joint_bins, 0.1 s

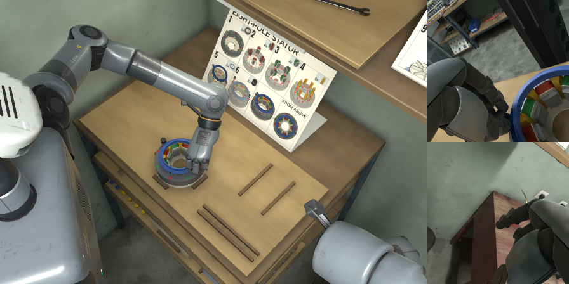R joints 63 84 -34 104 -100 82 -145, 554 -243 495, 0 0 -100, 100 0 0, 71, tips 17 -13 122, 29 105 124, 6 44 75, -13 40 67. L joints 32 71 -55 99 113 -76 -104, 404 284 90, -4 -4 -100, 59 81 -6, 5, tips 17 -37 123, 25 -60 125, 6 -57 124, -14 -43 57. Torso joints 860. Base. Camera 241 -392 1200, 17 55 -82, 95 -31 -1

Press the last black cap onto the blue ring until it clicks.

129 127 127 127 127 128 128 188 128 128 128 128 128 128 128 128 128 128 128 128 128 126 127 125 127 128 127 0 128 128 128 128 128 128 128 128 128 128 128 128 128 128 128 128
